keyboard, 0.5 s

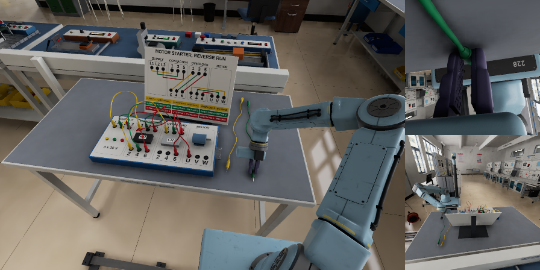R 202 663 378, -7 82 -57, 99 0 -12, 10. Base. Head 8 50. Camera 1479, 0 77 64, 100 0 0

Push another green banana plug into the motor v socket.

> d4 r70 s22 i4 q3 l1 x10
